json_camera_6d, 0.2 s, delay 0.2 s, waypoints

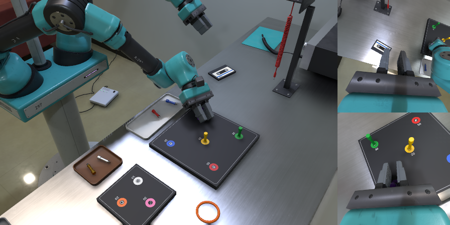R 121 14 956, 42 89 -16, -87 34 -36, 17. L 134 -311 1080, 65 75 13, -53 57 -63, 23. Camera 1543, -2 -75 -66
{"right": {"position": [0.121, 0.014, 0.956], "rotation": [0.267, -0.294, -0.918, -0.867, 0.342, -0.361], "gripper": 0.017}, "left": {"position": [0.134, -0.311, 1.080], "rotation": [0.544, -0.347, -0.764, -0.526, 0.569, -0.633], "gripper": 0.023}}

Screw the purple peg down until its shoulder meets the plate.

{"right": {"position": [0.107, -0.011, 0.985], "rotation": [0.262, -0.300, -0.917, -0.868, 0.343, -0.360], "gripper": 0.016}, "left": {"position": [0.135, -0.311, 1.080], "rotation": [0.541, -0.344, -0.767, -0.533, 0.566, -0.629], "gripper": 0.023}}
